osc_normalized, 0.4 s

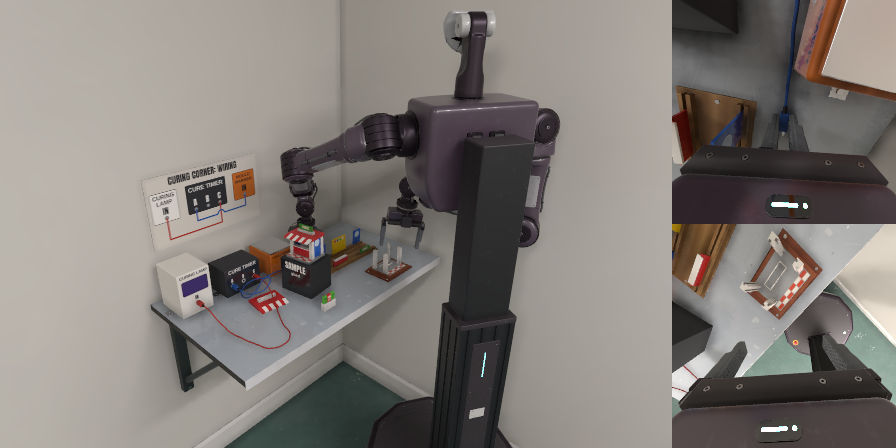R 268 84 151, 2 13 -99, -21 -97 -14, 110. L 513 358 14, 0 0 -100, 76 65 0, 12. Base. Camera -1025 612 828, 89 -21 -40, -24 -97 -1

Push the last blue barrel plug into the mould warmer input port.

[0.000, 0.000, 0.000, 0.000, 0.000, 0.000, -1.00, -0.001, 0.001, 0.048, 0.000, 0.000, 0.000, 1.00, 0.000, 0.000, 0.000]
